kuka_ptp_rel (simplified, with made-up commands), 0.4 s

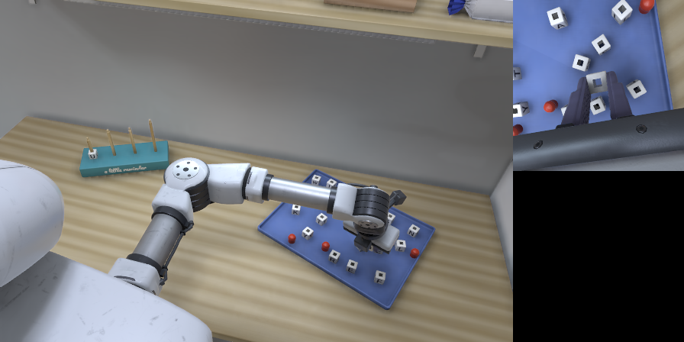R joints -13 93 88 98 110 83 -69, 751 -336 84, 39 -12 -91, -29 -96 0, 21. Torso joints 576. Base. Camera 91 -289 867, 69 26 -68, 36 -93 2

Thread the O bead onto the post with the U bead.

PTP_REL {A1 -13.38, A2 1.00, A3 -1.45, A4 9.18, A5 -1.24, A6 1.32, A7 -1.20}
GRIP(0.3)
